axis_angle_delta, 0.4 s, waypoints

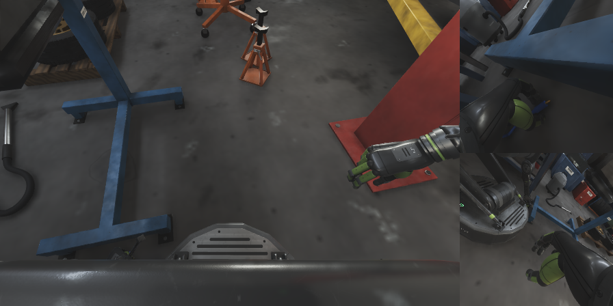R 293 -354 527, 1 0 -100, -1 100 0, 40, tips 15 19 124, 24 75 126, 6 75 125, -10 40 66, -21 39 60. L 162 452 19, 1 0 -100, -37 -93 0, 28, tips 15 -26 124, 23 -68 126, 6 -68 125, -10 -40 66, -21 -39 60. Base. Head 0 57. Camera 88 -1 982, 54 0 -84, 0 -100 0

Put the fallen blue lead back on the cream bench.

right position: 0.0 0.0 0.0; gripper: 4.0; thumb: 0.0 -0.1 0.0; index: 0.0 0.0 0.0; middle: 0.0 0.0 0.0; ring: 0.0 0.0 -0.1; little: 0.0 0.0 0.0
left position: 0.0 0.1 -0.5; gripper: 2.8; thumb: 0.0 0.0 0.0; index: 0.0 0.0 -0.1; middle: 0.0 0.0 0.0; ring: 0.0 0.0 0.0; little: 0.0 0.0 0.0
base: 0.0 0.0 0.0
